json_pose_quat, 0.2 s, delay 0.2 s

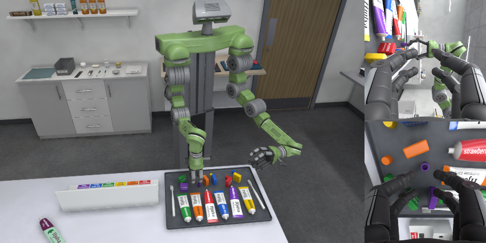R 436 -264 68, 1 0 -100, 96 -29 1, 27, tips 18 -22 146, 18 21 147, -18 22 147, -18 -21 146. L 522 12 146, -4 -100 0, 0 0 100, 24, tips 18 20 146, 18 -20 146, -18 -20 147, -18 20 146. Base. Camera 1247 -691 1005, -77 34 -55, 41 91 -1
{"right": {"position": [0.436, -0.264, 0.068], "rotation": [0.004, 0.805, 0.594, 0.001], "gripper": 0.027, "thumb": [0.018, -0.022, 0.146], "index": [0.018, 0.021, 0.147], "middle": [-0.018, 0.022, 0.147], "ring": [-0.018, -0.021, 0.146]}, "left": {"position": [0.522, 0.012, 0.146], "rotation": [0.708, 0.706, -0.014, -0.014], "gripper": 0.024, "thumb": [0.018, 0.020, 0.146], "index": [0.018, -0.020, 0.146], "middle": [-0.018, -0.020, 0.147], "ring": [-0.018, 0.020, 0.146]}, "base": [0.000, 0.000, 0.000]}

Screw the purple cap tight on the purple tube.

{"right": {"position": [0.435, -0.265, 0.051], "rotation": [-0.002, 0.809, 0.588, 0.001], "index": [0.018, 0.022, 0.146]}, "left": {"position": [0.522, 0.011, 0.146]}}
